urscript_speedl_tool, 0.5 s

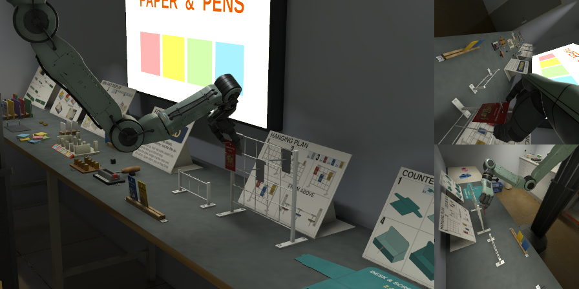R 47 513 2056, 42 86 28, -57 1 82, 41, tips 20 15 149, 20 97 150, 8 52 85, -13 49 75. Base. Camera 796, 0 25 97, 100 -1 0

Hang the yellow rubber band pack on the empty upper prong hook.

speedl(in_tool([0.052, 0.002, -0.049, 0.00, -0.12, 0.00]), a=5)
rq_move(164)
set_thumb([0.000, 0.000, 0.000])
set_index([0.000, 0.000, 0.000])
set_middle([-0.002, 0.000, 0.006])
set_ring([0.000, 0.000, 0.005])
set_base([0.000, 0.000, 0.000])
